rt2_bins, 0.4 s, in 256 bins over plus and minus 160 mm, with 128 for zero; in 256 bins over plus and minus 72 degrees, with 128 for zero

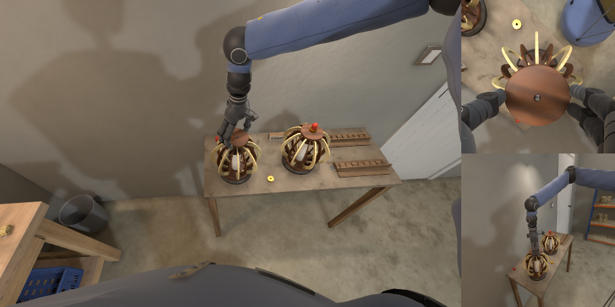R 669 56 274, -1 0 -100, -79 61 1, 91, tips 0 -59 176, 15 55 178, -15 55 178. Base. Head 8 53. Camera 132 7 865, 60 8 -80, 14 -99 0

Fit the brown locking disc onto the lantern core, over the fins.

0 128 128 121 128 128 128 126 128 128 128 128 128 128 128 128 128 128 128 128 128 128
